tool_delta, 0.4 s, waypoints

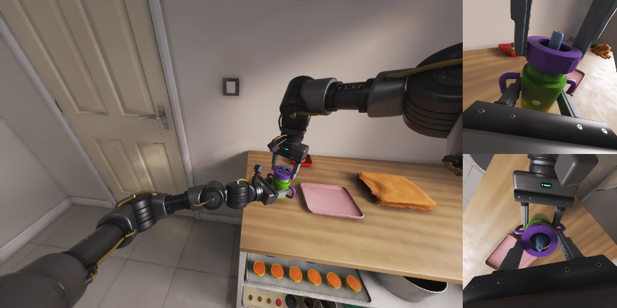R 193 369 443, 0 100 0, -74 0 68, 66. L 196 446 444, 85 26 45, 47 0 -88, 64. Base. Camera 525, 0 55 83, 100 0 0

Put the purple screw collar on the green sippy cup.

R500499502500500500485 L500500500500500500486 B500500500
